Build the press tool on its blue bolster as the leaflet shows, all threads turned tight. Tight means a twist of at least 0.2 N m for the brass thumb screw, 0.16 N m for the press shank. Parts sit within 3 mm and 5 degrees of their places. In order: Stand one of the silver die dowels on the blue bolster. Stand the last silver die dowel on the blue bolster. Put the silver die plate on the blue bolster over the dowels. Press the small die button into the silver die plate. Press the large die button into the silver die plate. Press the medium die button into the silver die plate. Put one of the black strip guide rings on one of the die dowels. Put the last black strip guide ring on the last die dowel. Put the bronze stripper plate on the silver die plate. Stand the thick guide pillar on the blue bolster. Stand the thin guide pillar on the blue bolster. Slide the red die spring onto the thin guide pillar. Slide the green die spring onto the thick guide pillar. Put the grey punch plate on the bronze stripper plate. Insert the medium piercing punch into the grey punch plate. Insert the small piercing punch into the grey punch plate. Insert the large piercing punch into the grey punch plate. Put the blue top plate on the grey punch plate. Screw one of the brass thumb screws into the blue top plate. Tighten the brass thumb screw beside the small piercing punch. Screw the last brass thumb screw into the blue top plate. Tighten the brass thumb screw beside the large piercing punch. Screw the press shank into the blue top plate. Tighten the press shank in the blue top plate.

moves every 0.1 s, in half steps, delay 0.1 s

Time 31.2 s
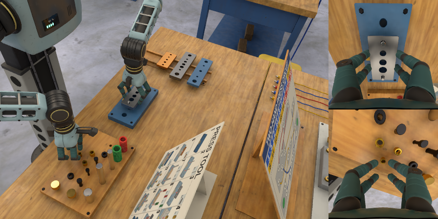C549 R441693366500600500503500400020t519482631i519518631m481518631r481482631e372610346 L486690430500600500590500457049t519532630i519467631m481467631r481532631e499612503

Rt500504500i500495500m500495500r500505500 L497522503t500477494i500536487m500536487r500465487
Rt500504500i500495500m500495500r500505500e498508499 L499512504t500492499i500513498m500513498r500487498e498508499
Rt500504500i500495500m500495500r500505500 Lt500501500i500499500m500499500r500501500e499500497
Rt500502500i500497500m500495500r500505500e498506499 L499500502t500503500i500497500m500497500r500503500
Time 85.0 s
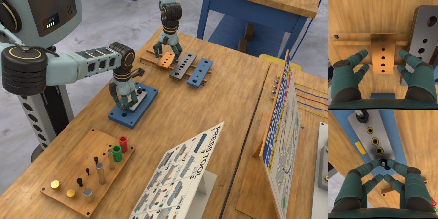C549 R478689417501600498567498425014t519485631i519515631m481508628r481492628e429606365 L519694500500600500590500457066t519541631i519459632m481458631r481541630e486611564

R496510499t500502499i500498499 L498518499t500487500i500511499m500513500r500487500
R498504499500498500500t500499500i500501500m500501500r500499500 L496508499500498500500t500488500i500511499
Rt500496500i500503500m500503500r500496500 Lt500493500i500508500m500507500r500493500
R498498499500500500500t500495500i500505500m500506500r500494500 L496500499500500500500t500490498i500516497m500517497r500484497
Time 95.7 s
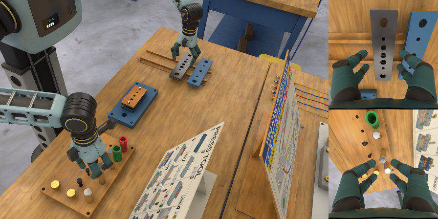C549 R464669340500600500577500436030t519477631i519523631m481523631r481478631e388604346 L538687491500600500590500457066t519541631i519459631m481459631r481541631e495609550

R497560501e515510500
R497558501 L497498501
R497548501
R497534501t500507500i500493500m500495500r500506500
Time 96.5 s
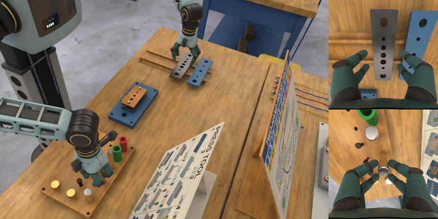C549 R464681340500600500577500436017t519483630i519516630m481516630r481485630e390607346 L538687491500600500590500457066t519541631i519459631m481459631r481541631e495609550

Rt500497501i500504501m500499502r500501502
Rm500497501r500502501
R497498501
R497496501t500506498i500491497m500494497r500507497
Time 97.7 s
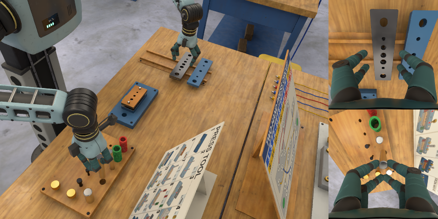C549 R465665344501600500577500436012t519486630i519515630m481506628r481496628e388604346 L538687491500600500590500457066t519541631i519459631m481459631r481541631e495609550

R511408579e520462508
R512442590
R514486605
R515518615
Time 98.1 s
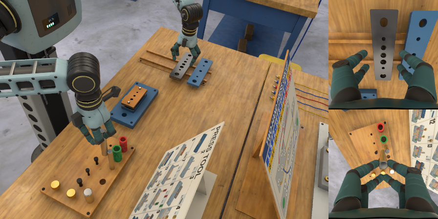C549 R467652356500600500577499436012t519486630i519515630m481506628r481496629e390598347 L538687491500600500590500457066t519541631i519459631m481459631r481541631e495609550

R516540624
R517550629
R518554633
R518554633e573502521
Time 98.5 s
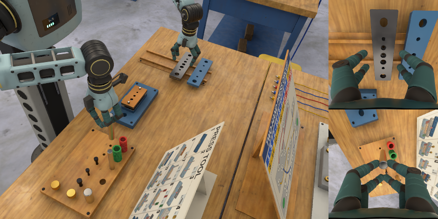C549 R470658374500600499577500436012t519486630i519515630m481506628r481496629e396597348 L538687491500600500590500457066t519541631i519459631m481459631r481541631e495609550

R518556633e580500527
R516554631
R514552624
R513548613
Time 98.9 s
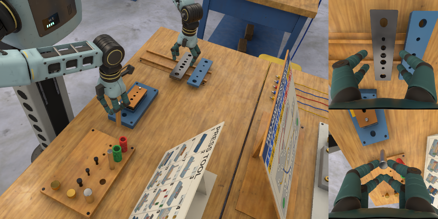C549 R472665392500600499577500436012t519486630i519515630m481506628r481496629e408598352 L538687491500600500590500457066t519541631i519459631m481459631r481541631e495609550

R510538589
R507526565
R503518539
R499520518
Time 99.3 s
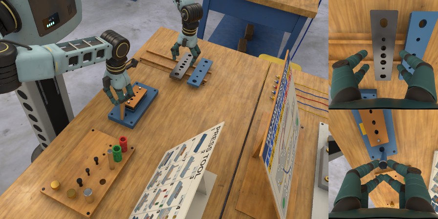C549 R474671408500600499577500436012t519486630i519514630m481506628r481496629e418599357 L538687491500600500590500457066t519541631i519459631m481459631r481541631e495609550

R498522506
R499522497
hold
R495518494
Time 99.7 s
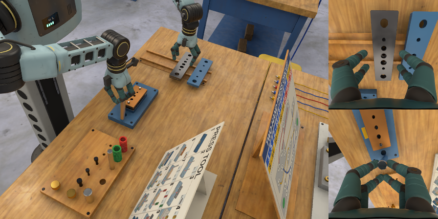C549 R475673410501600500577499436012t519486630i519514630m481506628r481496629e420600358 L538688492500600500590500457066t519541631i519459631m481459631r481541631e495609550

hold
hold
hold
R495504496502500501500
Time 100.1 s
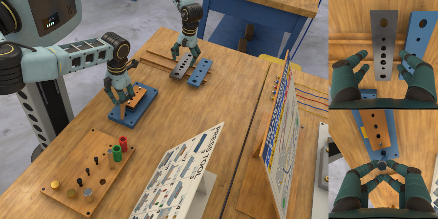C549 R475674410501600500577500436012t519486630i519514630m481506628r481496629e420600358 L538688491500600500590500457066t519541631i519459631m481459631r481541631e495609550

R496502492507500498500
R494500492509500499500
R494500492509500497500
R494502494
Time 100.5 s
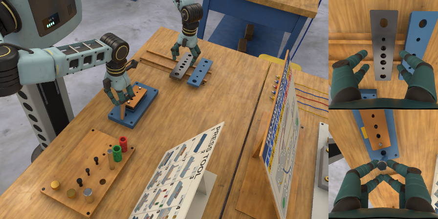C549 R474674409502600503577501436012t519486630i519514630m481506628r481496629e419601357 L538688491500600500590500457066t519541631i519459631m481459631r481541631e495609550

R495504496
R496506499
R498508499
hold
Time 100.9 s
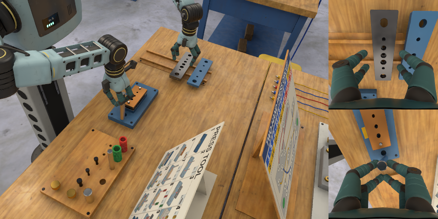C549 R474674409503600505577501436012t519486630i519514630m481506628r481496629e417601356 L538687491500600500590500457066t519541631i519459631m481459631r481541631e495609550

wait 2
R496500499
R496494499
R497488497
R497484497502500501500
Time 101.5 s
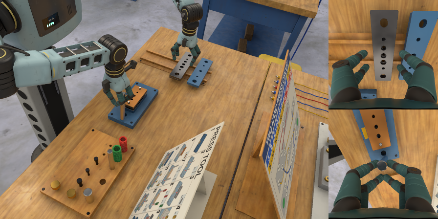C549 R474674409503600505577501436012t519486630i519514630m481506628r481496629e417601356 L538688491500600500590500457066t519541631i519459631m481459631r481541631e495609550

hold
hold
hold
R498498499
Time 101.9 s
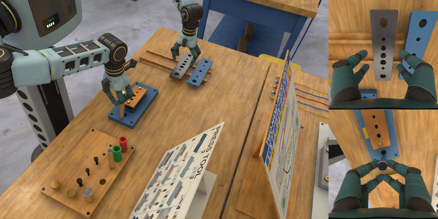C549 R474672408502600506577502436013t519486630i519514630m481506628r481496629e416601356 L538687491500600500590500457066t519541631i519459631m481459631r481541631e495609550

hold
hold
hold
hold
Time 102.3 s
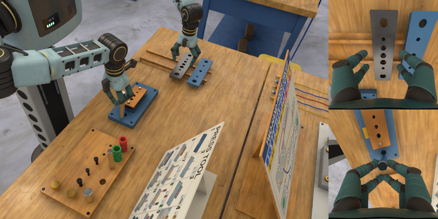C549 R474672408502600506577502436013t519486630i519514630m481506628r481496629e416601356 L538687491500600500590500457066t519541631i519459631m481459631r481541631e495609550

hold
R496500499
R497500497
hold
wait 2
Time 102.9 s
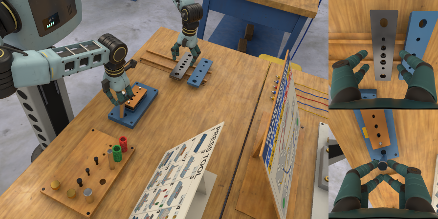C549 R474672408502600506577502436013t519486630i519514630m481506628r481496629e416601356 L538687491500600500590500457066t519541631i519459631m481459631r481541631e495609550

hold
R497498501505500497500
R497498501509500497500
R497500503514500494500
R499502504516500495500
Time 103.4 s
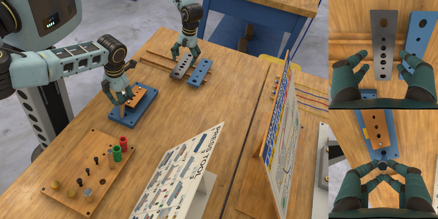C549 R474672408503600509577503436013t519486630i519514630m481506628r481496629e415601355 L538688491500600500590500457066t519541631i519459631m481459631r481541631e495609550

R499506502514500494500
R497508501
R497510501e498502499
R497510501
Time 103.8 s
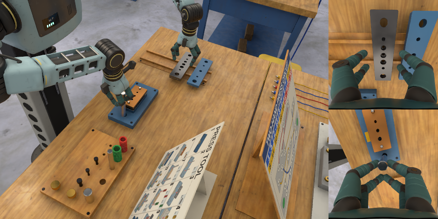C549 R474674409506599516577506436013t519486630i519514630m481506628r481496629e413603353 L538687491500600500590500457066t519541631i519459631m481459631r481541631e495609550

R497508501
hold
R496508499t500516494
hold
hold
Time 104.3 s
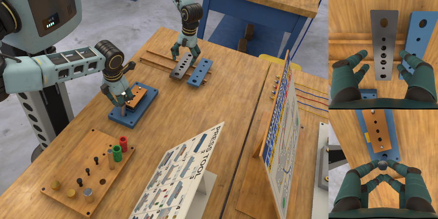C549 R474674409507598516577505436012t519486629i519514630m481506628r481496629e412603353 L538687491500600500590500457066t519541631i519459631m481459631r481541631e495609550

R496500499
R496494499
R496488499
R496484499502500501500
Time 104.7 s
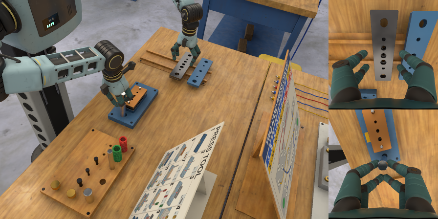C549 R474674409506598516577506436013t519486630i519514630m481506628r481496629e412603353 L538688491500600500590500457066t519541631i519459631m481459631r481541631e495609550

hold
hold
R497496501
hold
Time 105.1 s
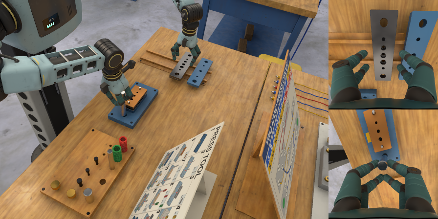C549 R474672409506598517577506437013t519486630i519514630m481506628r481496629e412603353 L538687491500600500590500457066t519541631i519459631m481459631r481541631e495609550

hold
hold
hold
R497502501503500497500
R497506501504500495500
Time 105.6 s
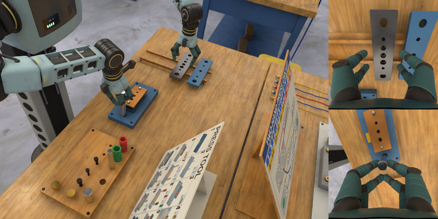C549 R474673409506598517577506436013t519486630i519514630m481506628r481496629e412603353 L538688491500600500590500457066t519541631i519459631m481459631r481541631e495609550

R498510499506500494500
R498510499
R498508499
R496506501
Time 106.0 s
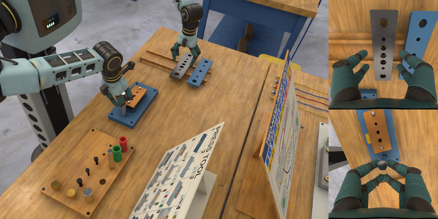C549 R475674409508598519577506437013t519486630i519514630m481506628r481496629e411604352 L538687491500600500590500457066t519541631i519459631m481459631r481541631e495609550

R497504501
R497502501
hold
R498500499
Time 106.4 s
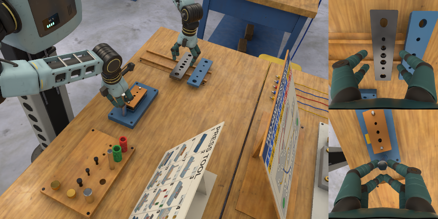C549 R474675409509598520577506437013t519486630i519514630m481506628r481496629e411605352 L538687491500600500590500457066t519541631i519459631m481459631r481541631e495609550

hold
Rt500516493i500473485
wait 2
R496506501
R496514501
R496518501
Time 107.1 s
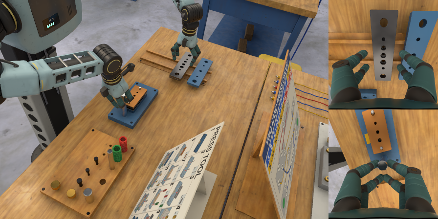C549 R475676409509598520577506437013t519486630i519514630m481506628r481496629e411605352 L538687491500600500590500457066t519541631i519459631m481459631r481541631e495609550

R498518499t500512495i500479490m500484491r500516491
R498512499t500504498i500492497m500494497r500506497
Rt500499500i500501500m500501500r500499500
Rt500497500i500503500m500503500r500497500
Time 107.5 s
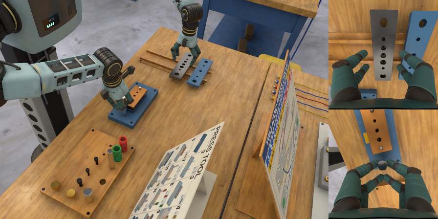C549 R475679409509598520577506437014t519485630i519515630m481507629r481495629e411606352 L538687491500600500590500457066t519541631i519459631m481459631r481541631e495609550

Rt500495500i500505500m500505500r500495500
R498488499t500491500i500509500m500512501r500486501
R498472499t500494501m500512502r500486502
R497446495498500499500t500498501i500503501m500510502r500488502
